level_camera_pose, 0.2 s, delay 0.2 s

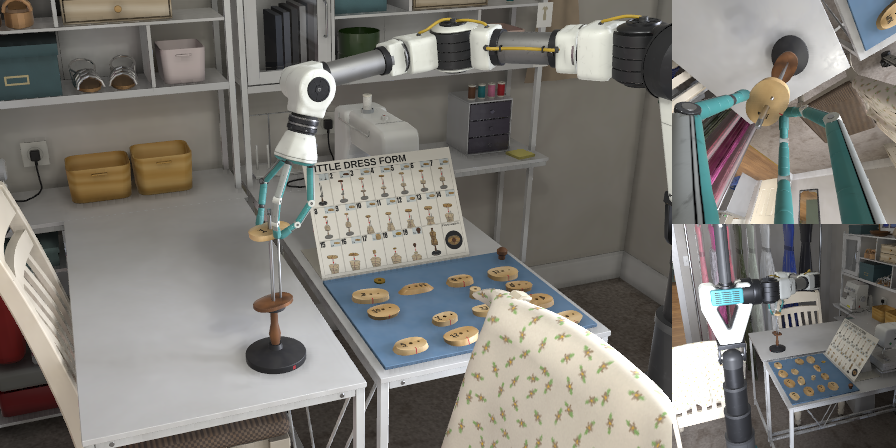R -121 636 1460, -24 95 -21, 66 0 -75, 35, tips 0 -63 199, 5 2 200, -4 2 200. Base. Camera 1698, -1 39 92, 100 1 0
R470659615476595479566500425035t500500500i500500500m500500500 B500500500

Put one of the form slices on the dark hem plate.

R470674615471592475566500425037t500509500i487493495m513493494
